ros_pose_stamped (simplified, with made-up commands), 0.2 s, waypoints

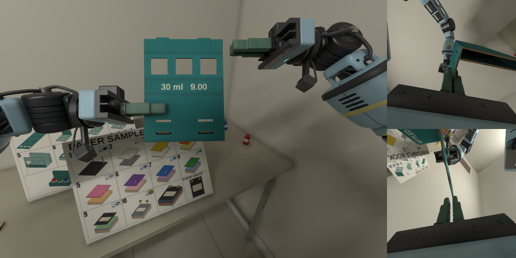R 532 -113 496, -1 100 0, -87 -1 50, 7. L 464 47 391, -1 -100 1, 83 -1 -55, 2. Base. Head -3 30. Camera 192 -5 502, 86 -4 -51, -5 -100 0
right_pose: {position: {x: 0.5323, y: -0.1126, z: 0.4962}, orientation: {x: -0.357, y: 0.609, z: 0.615, w: 0.351}}
right_gripper: {position: 0.0075}
left_pose: {position: {x: 0.4643, y: 0.0467, z: 0.3908}, orientation: {x: 0.336, y: 0.620, z: -0.626, w: 0.332}}
left_gripper: {position: 0.0020}
base: {forward: 0.0000, left: 0.0000, turn_left: 0.000}
head: {pan: -0.052, tilt: 0.530}

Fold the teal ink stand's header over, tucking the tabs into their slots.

right_pose: {position: {x: 0.5309, y: -0.0976, z: 0.4981}, orientation: {x: -0.351, y: 0.609, z: 0.618, w: 0.353}}
right_gripper: {position: 0.0245}
left_pose: {position: {x: 0.4643, y: 0.0468, z: 0.3909}, orientation: {x: 0.336, y: 0.620, z: -0.626, w: 0.333}}
left_gripper: {position: 0.0000}
